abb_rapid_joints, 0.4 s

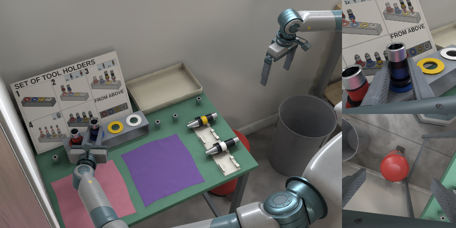R joints 104 54 -89 115 -77 98 -117, 526 -283 209, 0 0 -100, 0 100 0, 128. L joints 57 57 -62 70 -31 31 -81, 823 394 104, 74 -63 -24, -65 -76 0, 34. Torso joints 673. Base. Camera -103 800 1366, 49 -42 -77, -64 -77 1
T_ROB_R: MoveAbsJ [104.1,53.6,-88.7,115.5,-77.0,97.7,-117.1], vmax, fine, tool0;
T_ROB_R: g_MoveTo 128.0;
T_ROB_L: MoveAbsJ [56.8,56.9,-62.5,70.2,-31.2,30.6,-80.5], vmax, fine, tool0;
T_ROB_L: g_MoveTo 33.5;
Set_torso [672.6];
Set_base [0.0,0.0,0.0];

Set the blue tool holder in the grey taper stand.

T_ROB_L: MoveAbsJ [56.9,56.8,-62.6,70.2,-31.2,30.6,-80.3], vmax, fine, tool0;
T_ROB_L: g_MoveTo 44.2;
